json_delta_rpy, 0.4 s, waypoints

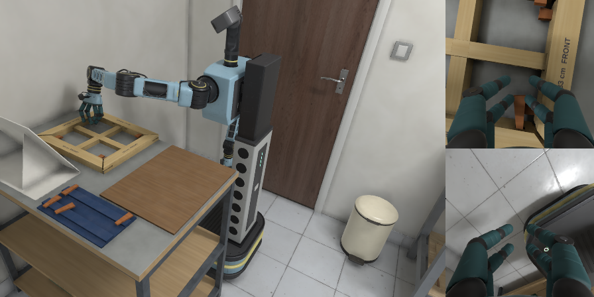R 150 -281 373, 0 0 -100, -83 56 0, 20, tips 19 -18 131, 19 18 131, -19 18 131, -19 -18 131. L 582 363 889, -5 35 -94, 99 15 0, 27, tips 19 22 131, 19 -22 131, -19 -16 133, -19 16 133. Base. Camera -586 1259 1634, 38 -76 -53, -87 -49 8

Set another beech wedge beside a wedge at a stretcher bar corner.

{"right": {"position": {"x": 0.0, "y": 0.2, "z": 0.1}, "thumb": {"thumb_x": 0.0, "thumb_y": -0.2, "thumb_z": 0.0}, "index": {"index_x": 0.0, "index_y": 0.0, "index_z": 0.3}, "middle": {"middle_x": 0.0, "middle_y": 0.0, "middle_z": 0.3}, "ring": {"ring_x": 0.0, "ring_y": -0.1, "ring_z": 0.3}}, "left": {"position": {"x": 0.3, "y": -7.3, "z": -0.5}, "rotation": {"roll": -0.1, "pitch": 0.0, "yaw": 0.2}, "index": {"index_x": 0.0, "index_y": 0.0, "index_z": -0.1}, "middle": {"middle_x": 0.0, "middle_y": 12.9, "middle_z": -3.9}, "ring": {"ring_x": 0.0, "ring_y": -12.9, "ring_z": -4.3}}, "base": {"forward": -0.1, "left": 0.0, "turn_left": 0.0}}
